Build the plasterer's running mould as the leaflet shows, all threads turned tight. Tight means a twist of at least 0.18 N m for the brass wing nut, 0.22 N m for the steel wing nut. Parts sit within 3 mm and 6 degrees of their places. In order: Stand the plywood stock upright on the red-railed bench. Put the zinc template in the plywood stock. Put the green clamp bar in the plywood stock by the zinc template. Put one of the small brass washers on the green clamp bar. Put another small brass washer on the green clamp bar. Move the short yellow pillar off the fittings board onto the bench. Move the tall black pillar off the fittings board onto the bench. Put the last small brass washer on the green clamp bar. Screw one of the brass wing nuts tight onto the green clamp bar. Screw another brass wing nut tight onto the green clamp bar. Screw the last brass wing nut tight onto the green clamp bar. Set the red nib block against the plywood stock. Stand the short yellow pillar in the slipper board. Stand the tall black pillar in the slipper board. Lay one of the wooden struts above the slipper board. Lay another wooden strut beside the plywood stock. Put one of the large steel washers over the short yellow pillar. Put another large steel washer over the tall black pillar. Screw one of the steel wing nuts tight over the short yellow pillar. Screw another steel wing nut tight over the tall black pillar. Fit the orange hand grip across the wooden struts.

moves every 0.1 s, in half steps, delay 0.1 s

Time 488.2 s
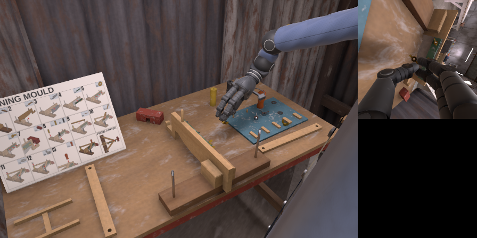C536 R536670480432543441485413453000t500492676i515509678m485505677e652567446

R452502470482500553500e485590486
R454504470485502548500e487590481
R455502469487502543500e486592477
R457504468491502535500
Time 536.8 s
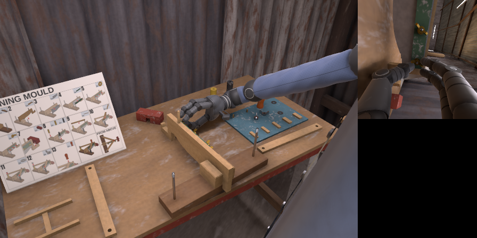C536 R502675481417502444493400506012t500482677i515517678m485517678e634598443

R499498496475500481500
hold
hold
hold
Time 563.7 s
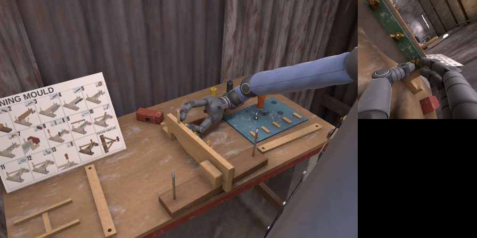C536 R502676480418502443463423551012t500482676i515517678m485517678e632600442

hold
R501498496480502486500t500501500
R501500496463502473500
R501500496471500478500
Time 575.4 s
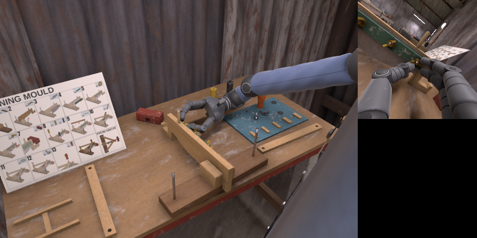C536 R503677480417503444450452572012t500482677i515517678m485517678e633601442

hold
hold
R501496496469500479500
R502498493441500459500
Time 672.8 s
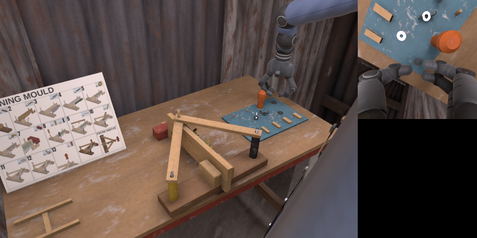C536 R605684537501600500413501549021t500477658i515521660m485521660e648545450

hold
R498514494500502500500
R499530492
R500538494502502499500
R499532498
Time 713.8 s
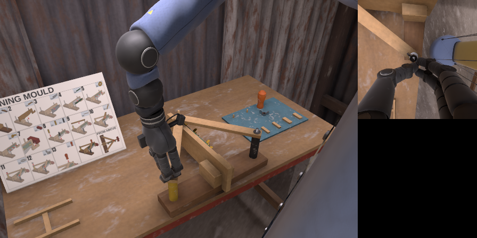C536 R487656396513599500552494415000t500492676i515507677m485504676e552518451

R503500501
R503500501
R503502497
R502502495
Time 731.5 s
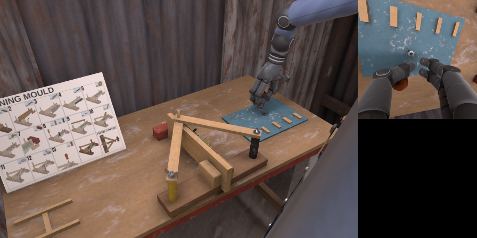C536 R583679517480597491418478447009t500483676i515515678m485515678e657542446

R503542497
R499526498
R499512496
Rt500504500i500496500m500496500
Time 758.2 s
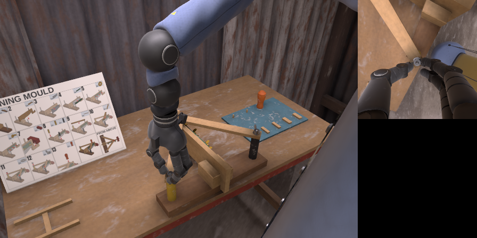C536 R488658399499600500574501433017t500479677i515518678m485518678e567528457

Rt500502500
hold
R501498496500500500500t500500499i500502500m500502500
R502500495500474500500i500503500
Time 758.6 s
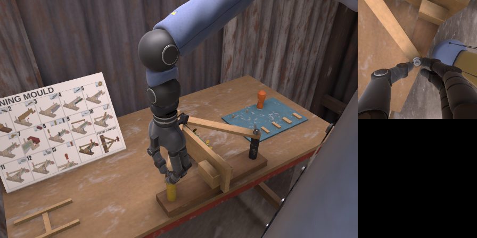C536 R488658399499600500576501435017t500478677i515518678m485519678e567528457

R502496495500450500500m500502500e504486501
R502478495500462500500i500504500
R501460497t500496500i500505500m500504500
R506454506500504500500t500487500i500512500m500512500
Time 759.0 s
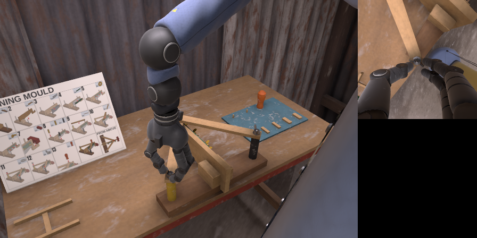C536 R489653399499600500588501453023t500477676i515523678m485522678e568523456

R515456518500512500500t500486500i500513500m500514500
R533466541500522500500i500509500
R550478565500534500500m500505500
R562490582500546500500e611498510
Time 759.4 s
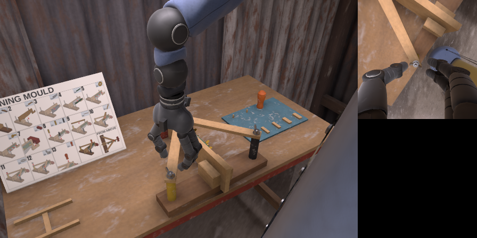C536 R496647408499600500580501440047t500464676i515534678m485534678e582520458

R567494589499552498500e612500506
R567496591499556498500e615506503
R566498587502560499500e608512499
R567502589502564499500e602516494
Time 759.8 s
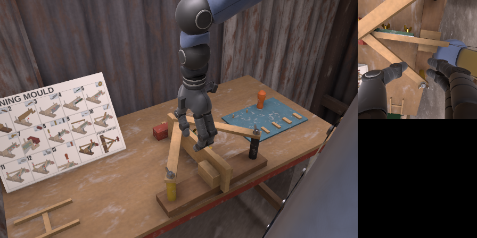C536 R512647430499600500543500410047t500464676i515534678m485534678e605520458

R567502589501566497500e597514492
R566504587499566498500e593514489
R565504585502568499500
R565502585502568499500
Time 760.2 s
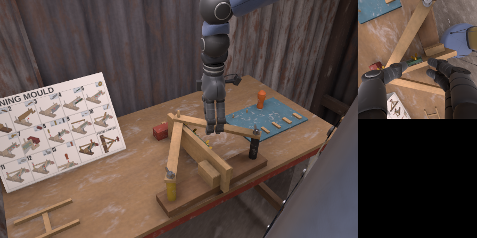C536 R526648447499600500501500400047t500464676i515534678m485534678e625523456

R565504585502570499500
R566506587501570497500e562514485
R564506586501570497500e554512486
R564504586502570499500e552516484
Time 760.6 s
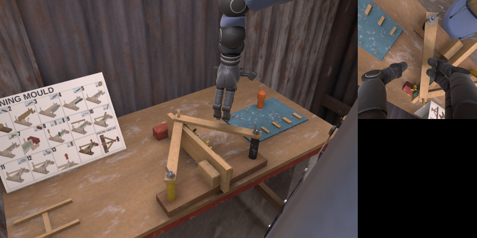C536 R542650469500600500444500417047t500464676i515534678m485534678e640526452

R565506585502570499500e550520485
R566506587502570499500e540516486
R564506588502568499500e534516488
R564508586502564499500e528518490
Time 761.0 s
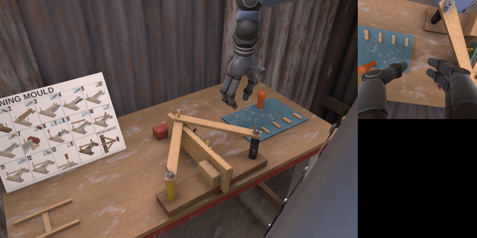C536 R555652486500600500413500450047t500464676i515534678m485534678e649530449

R566508587502564499500e523514492
R566510587502562499500
R565510590504560499500
R567514589504556499500
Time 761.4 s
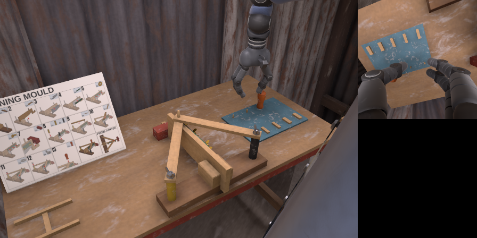C536 R570655505500600500400500496047t500464676i515534678m485534678e653533448

R566518587502552499500e492516503
R564522586502548499500e487516506
R559524579504540499500e480520509
R545526556504522499500
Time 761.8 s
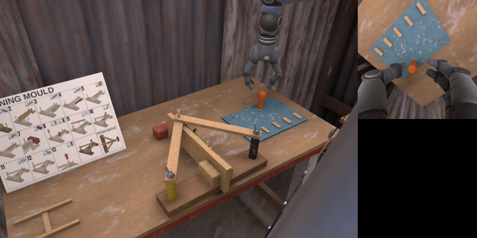C536 R584660524501600500405501531047t500464676i515534678m485534678e652536449

R525528529502506499500
R508514512
hold
R499496496502500499500
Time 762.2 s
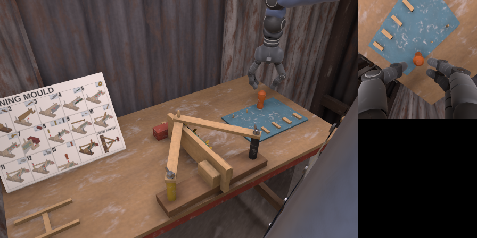C536 R587665529501600500406501534047t500464676i515534678m485534678e650538449

hold
R499502496
R497520497
R497538497501500497500
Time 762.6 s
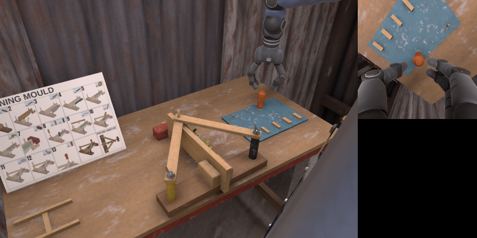C536 R587668529501600500406501534047t500464676i515534678m485534678e650539449

R497538497
R499530496
R501524497
R501524497
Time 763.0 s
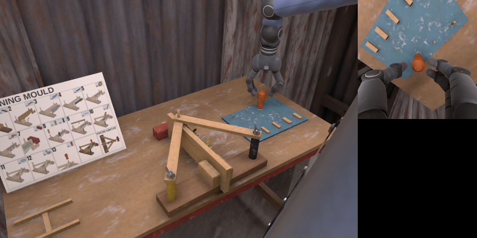C536 R587676529502600500406502534047t500464676i515534678m485534678e647543450

R499514496
Rt500504500i500495500m500496500
Ri500494500m500495500
Rt500504500m500495500
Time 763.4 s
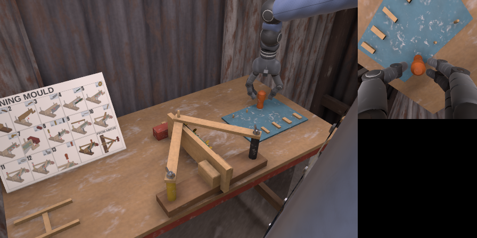C536 R587677529502600501406502534040t500467676i515530678m485531678e647544451

Rt500504501i500494500m500495500
Rt500504501i500494500m500495500
Rt500505500i500494500m500495500
Rt500506500i500494500m500495500
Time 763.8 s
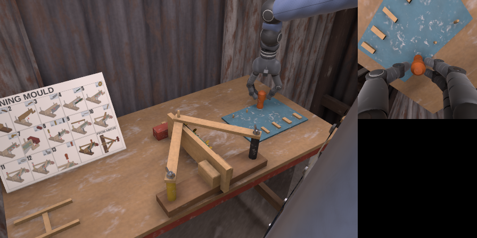C536 R587677529502600501406502534031t500472677i515524678m485526678e647544451

Rt500506500i500494500m500495500
Rt500500499i500499500m500495500
Rt500504498i500496498m500498499
Rt500510497i500492497m500494498
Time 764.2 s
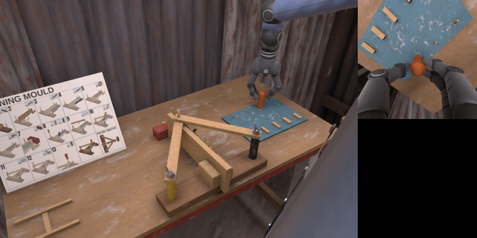C536 R587677529502600501406502534026t500473677i515522678m485523678e647544451

Rt500516495i500489496m500491497
Rt500516495i500488496m500490497
Ri500487496m500489496
hold
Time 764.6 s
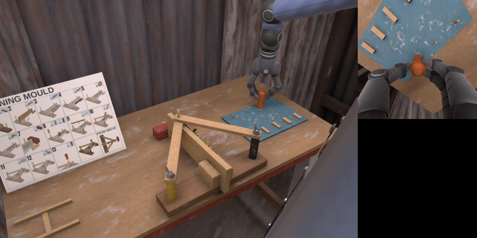C536 R587677529502600501406502534024t500475677i515522678m485522678e647544451

hold
R501474497
R501452497
R499432496
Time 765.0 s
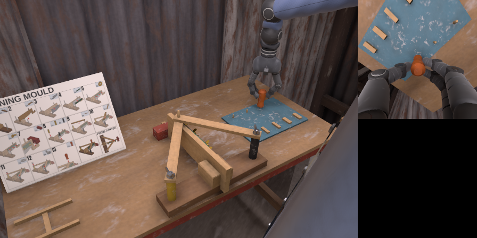C536 R587671529502600501406501534024t500475677i515522678m485522678e649542450

R498426494500498500500e504468499
R485426488500496500500
R467434478500492500500
R438442462500486500500
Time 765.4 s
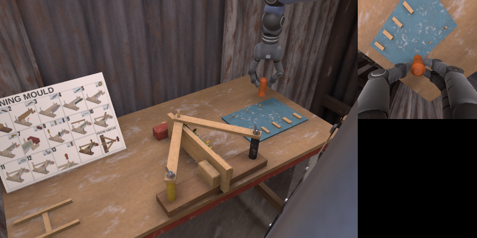C536 R584658527501600502405501531024t500475677i515522678m485522678e651535449

R417448448498480501500
R405452440498476501500e464476512
R400454437500472500500
R399456435500470500500
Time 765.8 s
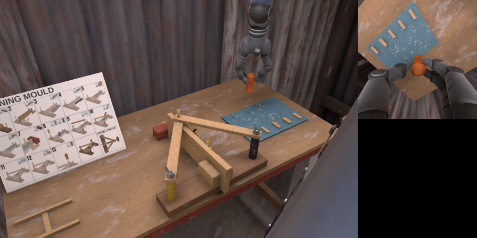C536 R564648515501600502401500514024t500475677i515522678m485522678e646530451

R401462435498470501500
R402464437499470503500e450482515
R400464437499468503500e444474515
R400464437501468502500e437460513
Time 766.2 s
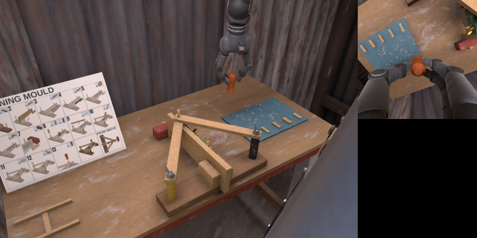C536 R543640502499600502400500491024t500475677i515522678m485522678e636525454

R400466437501470502500e434462512
R397466434501470502500e430470511
R399468433500470500500e424478512
R399472435500472500500e427484510
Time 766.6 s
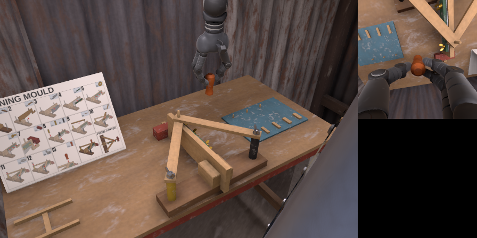C536 R518633488499600503406500466024t500475677i515522678m485522678e620517456

R397476436499474503500e425488509
R400484437499476503500e424492507
R410492442501480502500e424498505
R434506455500488500500
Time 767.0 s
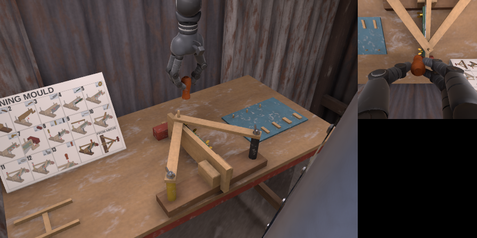C536 R497631475497600502413499451024t500475677i515522678m485522678e604514457

R459518472
R483514487501498502500
hold
R501496497
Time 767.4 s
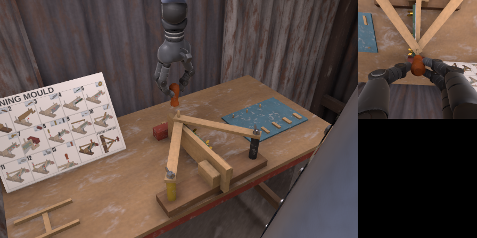C536 R494634473497600503414499450024t500475677i515522678m485522678e599515458

hold
R500496494
R511498477500502500500
R523498462501502497500
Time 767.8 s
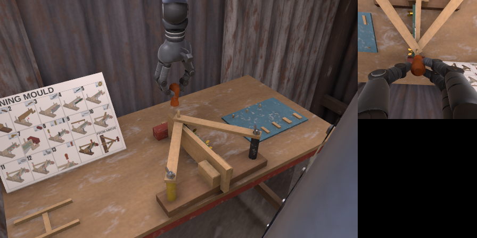C536 R494634472497600503413498450024t500475677i515522678m485522678e600516458

R517502471
R503506490500500500500
R498512501
R498514501
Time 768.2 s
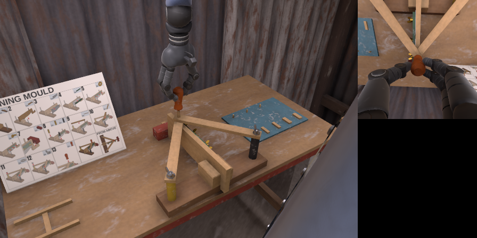C536 R497636469497600503413499450024t500475677i515522678m485522678e601517458

R499514498
R499512496
R501510496e496508501
R501510496e492504501
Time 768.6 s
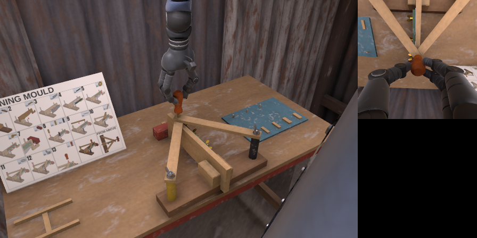C536 R497639469498600503413499451024t500475677i515522678m485522678e600518458

R499506496
hold
hold
hold
